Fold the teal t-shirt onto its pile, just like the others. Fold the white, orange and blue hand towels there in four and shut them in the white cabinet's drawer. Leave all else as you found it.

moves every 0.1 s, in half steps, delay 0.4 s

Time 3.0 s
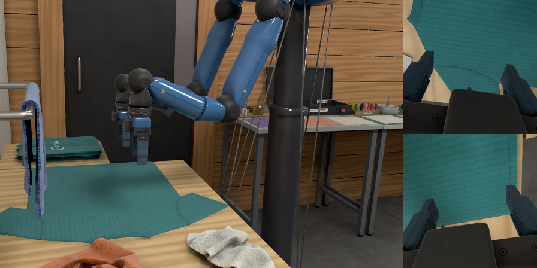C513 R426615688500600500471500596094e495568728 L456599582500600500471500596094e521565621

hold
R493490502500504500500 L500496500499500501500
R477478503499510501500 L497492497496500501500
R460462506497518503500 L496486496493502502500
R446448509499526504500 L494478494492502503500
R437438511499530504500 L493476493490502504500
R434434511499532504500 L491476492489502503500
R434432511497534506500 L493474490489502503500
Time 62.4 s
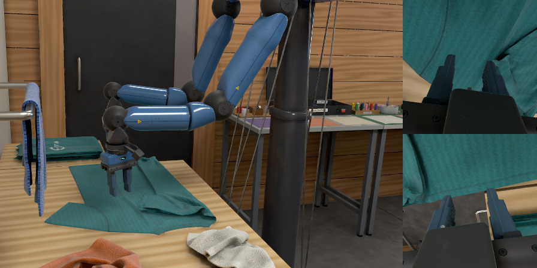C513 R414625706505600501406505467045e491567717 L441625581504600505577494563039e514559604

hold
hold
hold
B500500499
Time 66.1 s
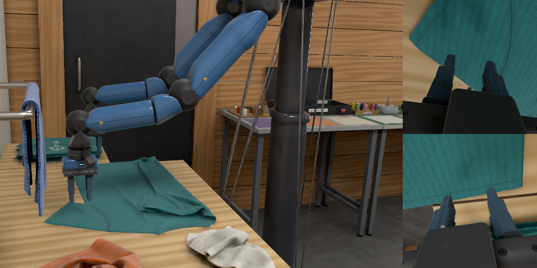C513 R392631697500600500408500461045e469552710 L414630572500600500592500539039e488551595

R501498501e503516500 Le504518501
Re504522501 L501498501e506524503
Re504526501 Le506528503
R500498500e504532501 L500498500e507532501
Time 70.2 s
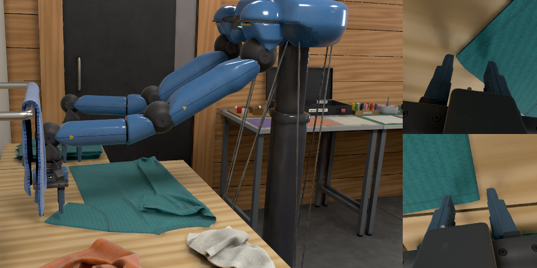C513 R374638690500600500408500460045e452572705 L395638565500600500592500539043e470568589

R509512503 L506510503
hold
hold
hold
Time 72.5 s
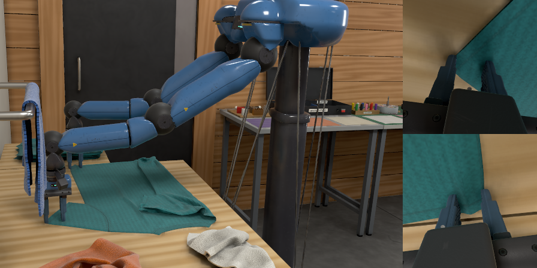C513 R377644692500600500408500461031e454575706 L396644565500600500592500539036e471569589

hold
R499508499
L500510500499500499504
hold
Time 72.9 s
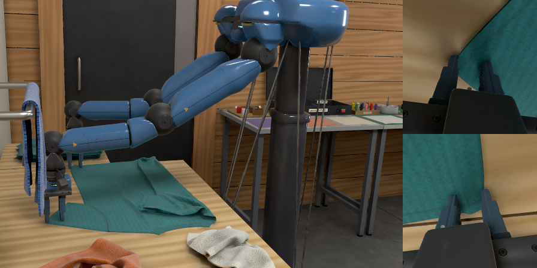C513 R377644692500600500408500461025e454575706 L396644565499600500592500539031e471569589

hold
R500508500500500500494 L501508501501500499494
hold
L500510500
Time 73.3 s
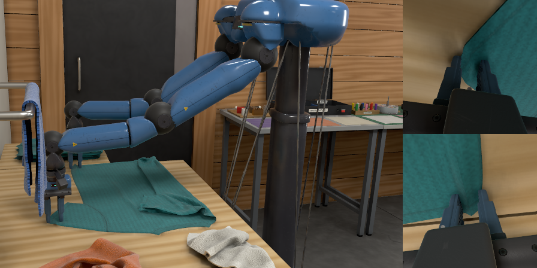C513 R377644692500600500408500461024e454575706 L396644565500600500592500538024e470568589

hold
R499506499499500499494 L501510501500500500493
hold
R497508500500500500494 L501510499501500499494
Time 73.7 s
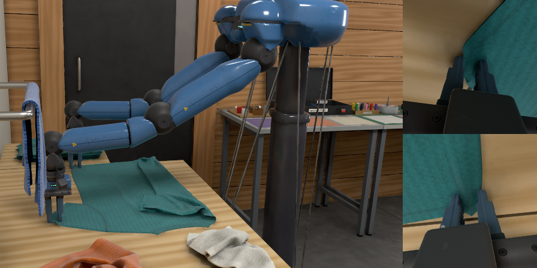C513 R377644692500600500408500461018e455575706 L396644565500600501592500539019e470568589

R500508500500500500494 L501510499500500497494
R500508500
L501508501500500500500
hold
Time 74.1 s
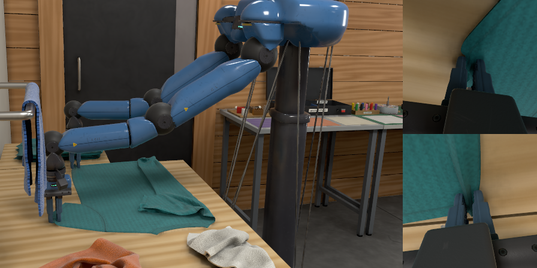C513 R377644692500600500408500461006e454575706 L396644565500600501592500539005e470568589

R500508500500500500490
L500510500
hold
hold
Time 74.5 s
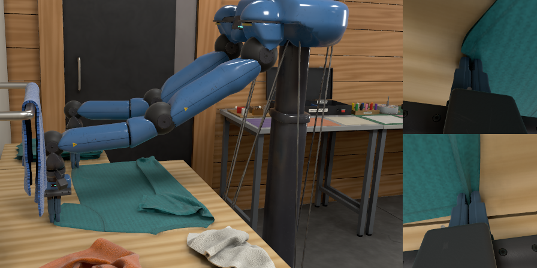C513 R377644692500600500408500461006e454575706 L396644565499600501592500539005e471569589

hold
L503508500
hold
hold
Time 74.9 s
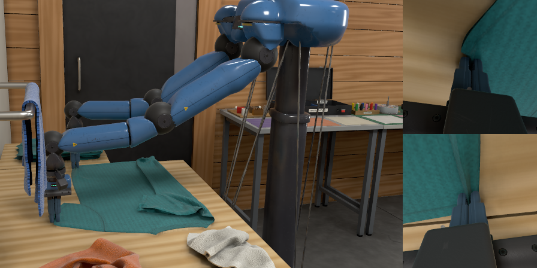C513 R377644692500600500408500461005e454575706 L396644565500600501592500539005e470568589

hold
R500506500
L500510500
hold
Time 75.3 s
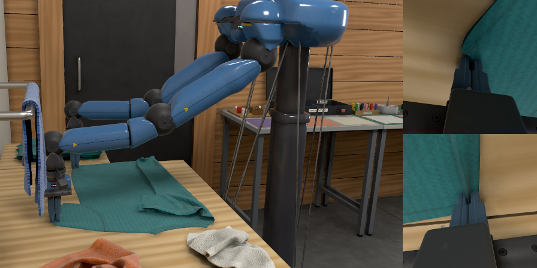C513 R377644692500600500408500461005e454575706 L396644565499600501592500539005e471569589

R500508500
L500508500
hold
hold
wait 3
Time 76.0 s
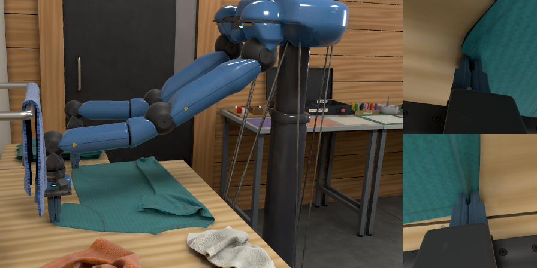C513 R377644692500600500408500461005e454575706 L396644565500600501592500539005e471568589

hold
hold
hold
R500506500
hold
R500508500
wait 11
R500506500
hold
R500508500
hold
hold
hold
hold
hold
hold
hold
hold
hold
hold
R501504501499500501500 L504500501499500501500
R503500500499500504500 L509490503497500506500
R506494503497500506500 L511478505496500510500
R509488503497500506500 L513466507495500511500
R510484504497500509500 L520460508495498514500
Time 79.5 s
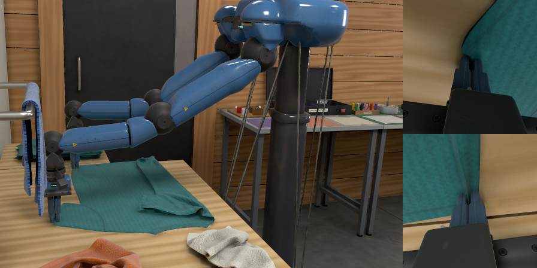C513 R377644692500600500408500461005e454575706 L396644565500600501592500539005e471568589

R510480504497500511500 L526458511493498516500
R514484505495500511500 L534462514493500516500
R514486505495500511500 L541466518496500516500
R514488505496500513500 L547472520496500516500
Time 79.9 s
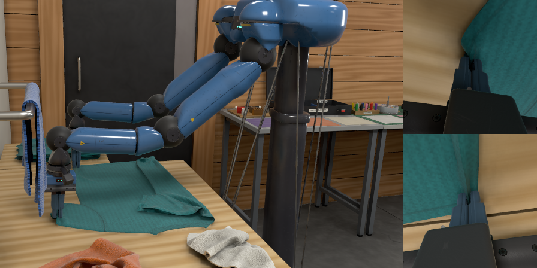C513 R378642692495600498408494461005e460582707 L399638566492600497592509539005e482583593

R516488507497500511500 L550474520493500516500
R516488507497500511500 L550476520493500516500
R516490507495500511500 L551480522495500514500
R516494507496500510500 L554488522497500511500
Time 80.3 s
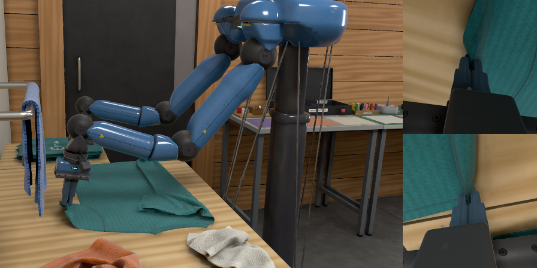C513 R380639693487599495409486462005e466588709 L406631569481598493590520539005e491592596

R516498507497500509500 L554496522497500509500
R514500505499500507500 L556502523497500506500
R514500505497500506500 L556504523497500506500
R514502505497500506500 L556504523497500506500
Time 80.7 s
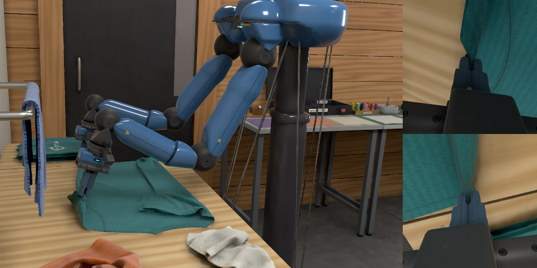C513 R384636695477597491411475462005e476595712 L418625575468594488586534537005e509603603

R514502505499500507500 L557504525497500506500
R514502505499500507500 L556506523499500504500
R513502507496500507500 L556512523499500504500
R516506507496500507500 L553518523
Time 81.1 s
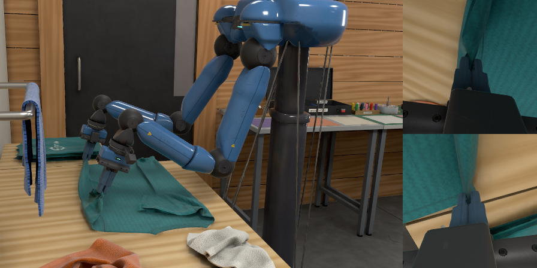C513 R387636696472596490412471463005e480598713 L429625579463592486584539537005e520607606

R516506507497500509500 L553522523
R513506507497500509500 L553524523
R516508507497500509500 L554524522
R514508505497500509500 L554524522
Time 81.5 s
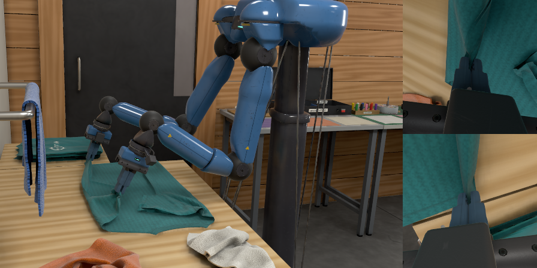C513 R390637697467594488414465463005e487602714 L443627585459590485583543536005e538610611

R514506505499500507500 L553524523
R514506505497500506500 L550522520500500503500
R511506505497500506500 L546520519499502504500
R510506504499500504500 L541518518499500504500
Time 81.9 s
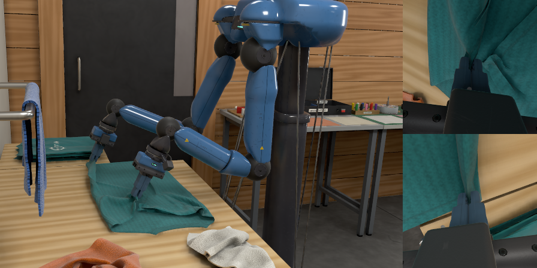C513 R394639699461591486416459464004e494605716 L455633590459590485583543536005e553610615

R510504504499500504500 L536514515499500504500
R507504504 L527510512
R504502501500500503500 L520510508500500503500
R503502500 L511506503
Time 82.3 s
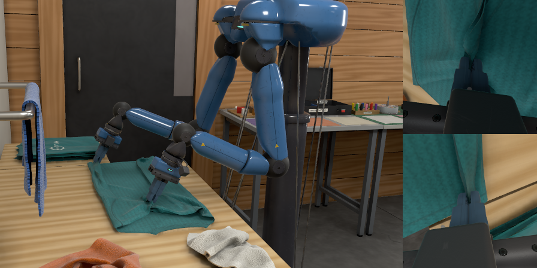C513 R396640700457589485418455465004e498606716 L465637594458589485582545535005e565607616

hold
hold
hold
hold
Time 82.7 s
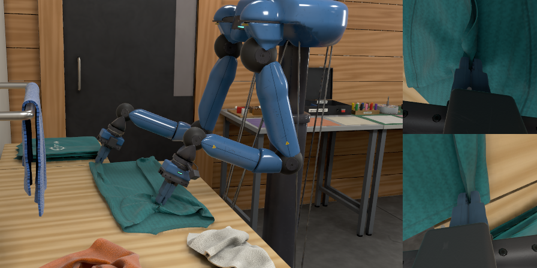C513 R398640701455588484419452465004e501607717 L471639597455588484581547535005e575604617

hold
R509498506 L513498507
R517498508 L524498510
R521498510 L531496511
R521498510 L530496512
R523498508 L528496511
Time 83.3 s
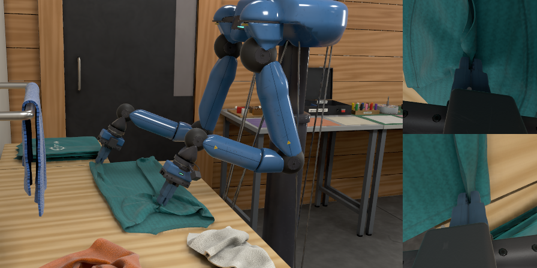C513 R398641701455588484419452465004e502607717 L472640597455588484581548535005e577604617

R518498507 L526496511
R510500504 L516498507
R504500501
hold
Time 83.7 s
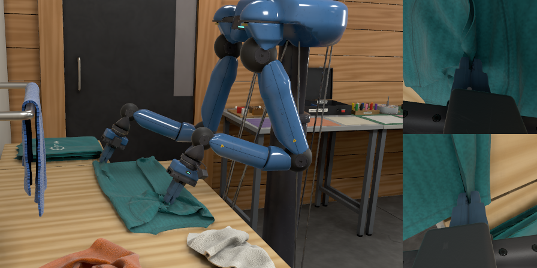C513 R402640703455588484419452465004e506608717 L478639600455588484581548535005e582601616

hold
hold
hold
hold
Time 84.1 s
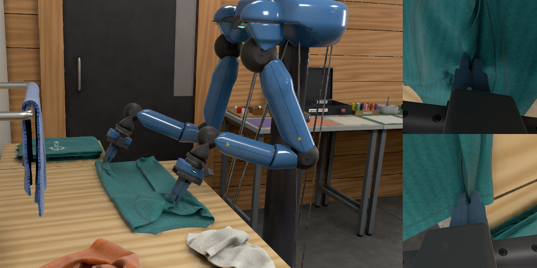C513 R405640704455588484419452465004e508609718 L481639601455588484581548535005e586599615

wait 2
R501498501499500501529 L503498500500500500529
R503496503
R503494503 L503498500
R504494501 L501498501
R504496501 L501498501
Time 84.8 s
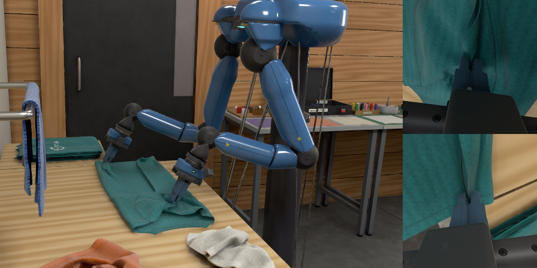C513 R405640704455588484419452465004e509609718 L481638601455588484581548535005e586599615

R503496503 L503498500
hold
L500498500
hold
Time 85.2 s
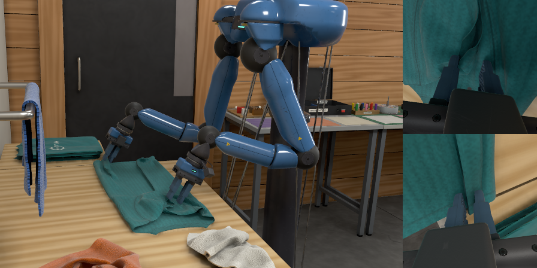C513 R406639704454588484420452465029e509609718 L482638601455588484581548535034e587599615

hold
R513484504 L504484504500502500500
R526470508499502499500 L506468508500500500500
R533468512496510496500 L495462511503492503500
R534470514493518493500 L479466516507484504500
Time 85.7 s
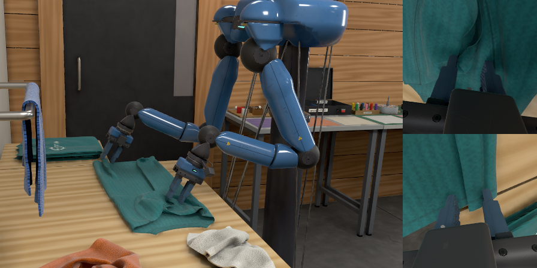C513 R406639704454588484420452465033e509609718 L482638601455588484581548535034e587599615

R531474514490524493500 L466472518513478504500
R530480512489528492500 L459474516514474505500
R530480512487528490500 L459474519514472505500
R527478512487528490500 L461476520516474504500
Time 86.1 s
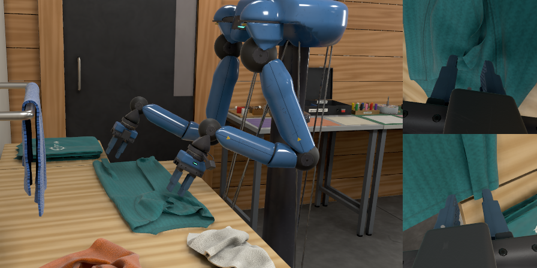C513 R412632707456588484416453473033e513609718 L481631604455588484578548541034e584601612

R526482511490524493500 L465478516513478504500
R520486508491518494500 L472484512509482503500
R513492504494512497500 L486492506504490501500
R503498500499504499500 L496496501
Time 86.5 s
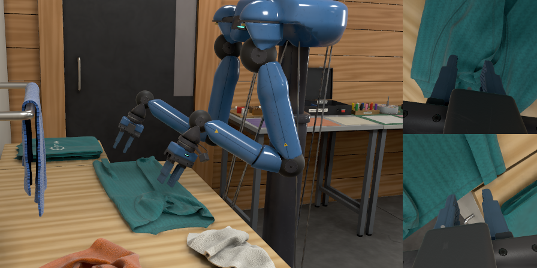C513 R418628709458589485410456493033e515610719 L473626607454588484567546559034e575605610

R500500500
L500500500500500500500
hold
R500494500 L501492501
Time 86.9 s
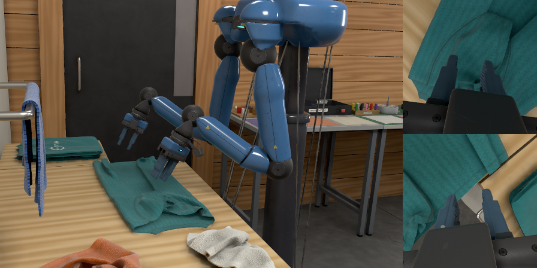C513 R422625711459590485409459507033e517610719 L468623609455588484559543568034e565607610

R500480500e500484500 L501480501e500484500
R500466500e500466500 L500468500e501466501
R500456500e500458500 L501456499e500458500
R501448499e494458500 L501448499e494460500
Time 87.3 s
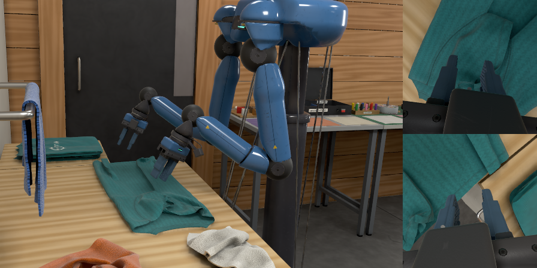C513 R422625711459590485409460506033e516610719 L468623609455588484559543568034e565608610

R500450500e497460500 L500450500e493460502
R500458500e500460500 L500456500e497460500
R500460500e500460500 L500460500e500460500
R500460500e500460500 L500460500e500460500
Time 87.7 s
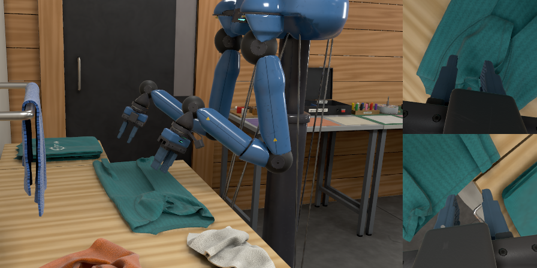C513 R422615711459590485409460506033e515601719 L468613609455588484559543568034e564599610

R500460500e503460500 L500462500e500460500
R500462500e503460500 L500462500e503460500
R500462500e503460500 L500462500e503460500
R500460500e501460501 L500458500e500460500
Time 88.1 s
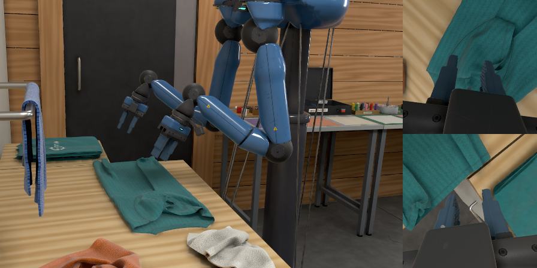C513 R422607711459590485409460506033e515595719 L468604609455588484559543568034e564593610

R500460500e500460500 L500458500e500460500
R500462500e503460500 L500464500e503460500
R500472500e508460500 L500474500e508458500
R501486501e508476500 L500484500e507472498
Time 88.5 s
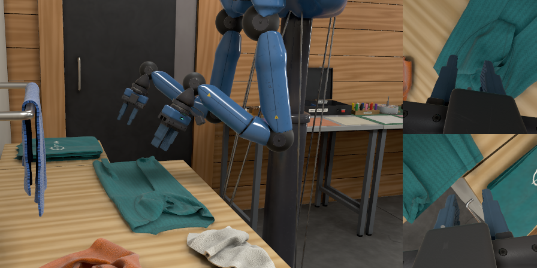C513 R422597711459590485409460506033e515583719 L468594609455588484559543568034e564581610

hold
hold
hold
R499498499
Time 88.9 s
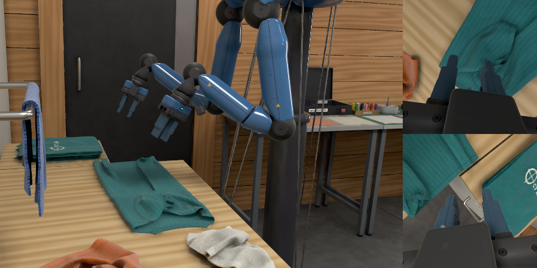C513 R422591711459590485409460506033e516577719 L468588609455588484559543568034e564575610

L500500500
B500502500
B498507498
B496514496
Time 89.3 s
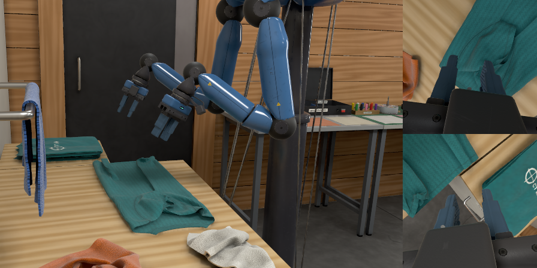C513 R422591711459590485409460506033e516576719 L468588609455588484559543568034e565573610

B494520494
B493526492
B491532490
B490538489
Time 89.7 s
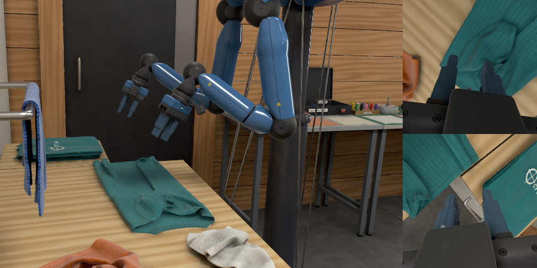C513 R422591710459590485409460507033e517576718 L468588608455588484559543568034e565573609

B489541488
B489544487
B488547486
B487549485
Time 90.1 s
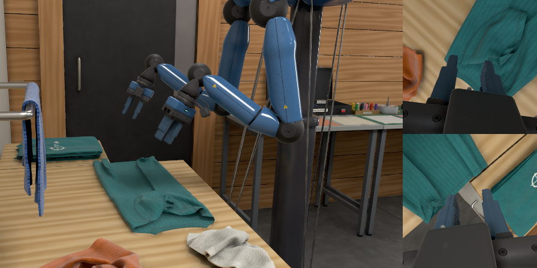C513 R430591700459590487409460510033e525576704 L473588597454588485562543566034e570573594

B487549485
B487549485
B487548486
B488546486
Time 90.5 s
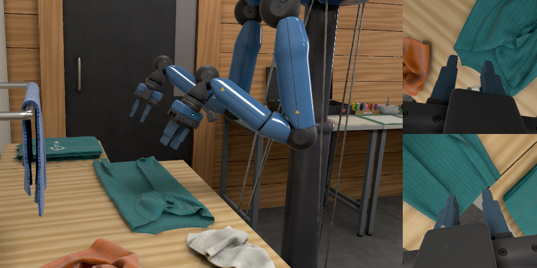C513 R441591685458590488409460513033e535576686 L478588580454588487564543563034e575573573

B489543487
B489539488
B490535490
B492530491
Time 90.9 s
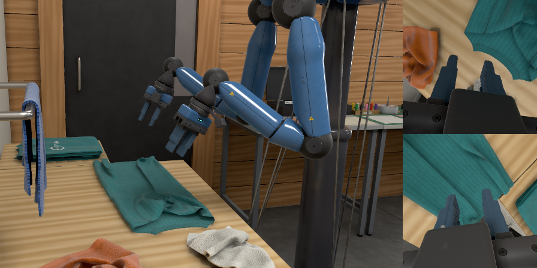C513 R451591670458590491410460517033e545576666 L484588563453588490567543560034e580573552

B494524493
B495518494
B497512496
B499506498
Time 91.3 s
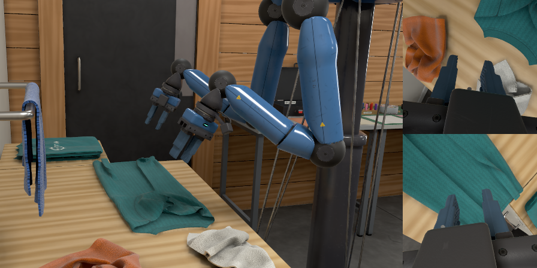C513 R458591658457590492411460520033e552576651 L487588550453588491569543558034e583573536

hold
hold
hold
hold
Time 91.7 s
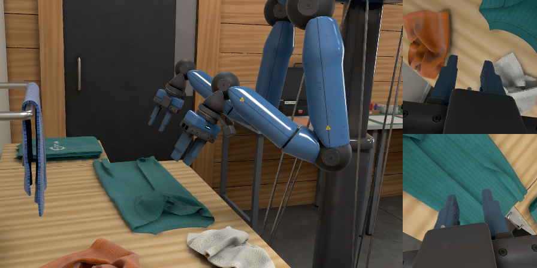C513 R460591653457590493411460522033e554576646 L488588546453588492570543557034e584573530

hold
R507502487499504499512 L497504500503494500512
R515508476496508499500 L492510503506488500500
R522512469494510497500 L486514506507482498500
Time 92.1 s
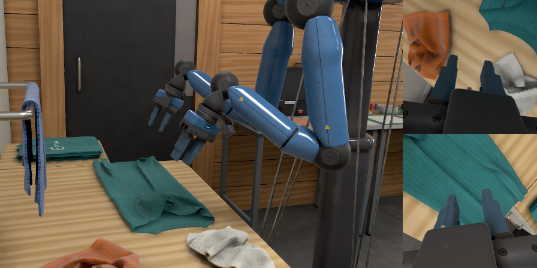C513 R460591654457590492411460522033e554576646 L488588547453588492570543557034e584573531

R528514460493514496500 L483516509508478500500
R532518450489518495500 L479522510511474500500
R537520441489518495500 L476526510514468500500
R540520439489520495500 L476526510514466500500
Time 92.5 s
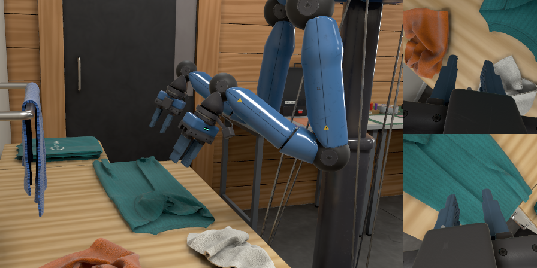C513 R463593649458591492412462527033e558576645 L486590547454588491565541565039e582574531

R540522439487520493500 L478526512513468498500
R539522440487520493500 L476524513513468498500
R539522440489520495500 L475526512514468500500
R540522439489520495500 L476526510513468501500
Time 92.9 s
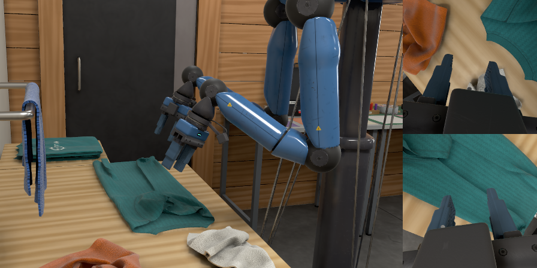C513 R470596639460591491415467541045e564576644 L482595549456589489550534579046e578575532

R539520437487520493500 L478526512514466500500
R540520439487520493500 L478526512514468500500
R539522440486520495500 L475526512514468500500
R540522439486520495500 L476526513513468498500
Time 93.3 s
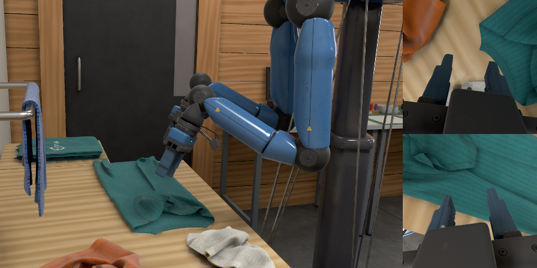C513 R480602624463592489422476558045e574575647 L476602552460591487526524594046e570576534

R539520437487520493500 L476526513513468498500
R539522440487520493500 L478526512514468500500
R537524439487520493500 L476526510514466500500
R537528439487520493500 L476532510514466500500
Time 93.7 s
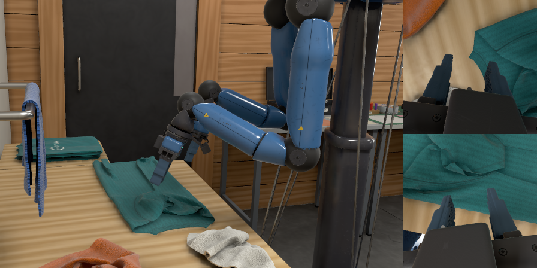C513 R489607610465593485432486572045e578575652 L470608554464592487501514599046e564576536

R537534439489520495500 L476538510511470500500
R536544440493512496500 L476546510508482500500
R532550442496504499500 L476552507504492501500
R527552446 L479554505
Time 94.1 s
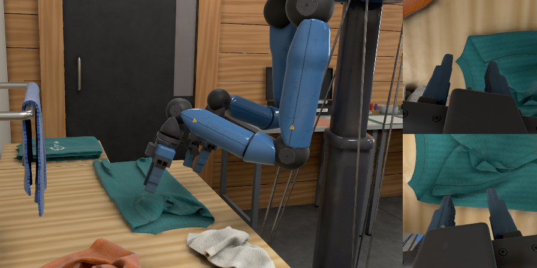C513 R497612596468593482444496582045e577574656 L465615557467594488475504597046e558576538

R523550453499500499500 L483550503
R516542466 L487542502
R512530476 L490530502
R508516489 L496514501
